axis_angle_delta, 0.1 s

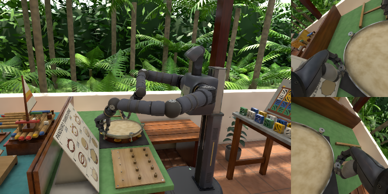R 548 -28 70, 0 0 -100, 84 -54 0, 16, tips 16 31 124, 24 62 125, 6 62 125, -10 43 56, -22 42 51. L 699 201 70, 0 0 -100, -70 72 0, 16, tips 16 -32 124, 24 -64 125, 6 -62 124, -10 -43 56, -22 -41 51. Base. Camera 652 1300 581, -17 -95 -26, -99 17 4

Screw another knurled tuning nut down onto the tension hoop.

right position: 0.0 0.0 0.0; gripper: 0.1; thumb: 0.2 1.2 -0.3; index: -0.2 -0.8 -0.3; middle: 0.0 -0.4 -0.2; ring: 0.0 0.0 0.0; little: 0.1 -0.1 0.0
left position: 0.0 -0.1 0.1; rotation: 0.01 0.00 -1.00 15.8; gripper: 0.1; thumb: 0.0 -1.5 -0.5; index: -0.1 0.9 -0.2; middle: 0.0 0.4 -0.1; ring: 0.0 0.1 0.0; little: 0.1 0.0 0.0
base: 0.0 0.0 0.0
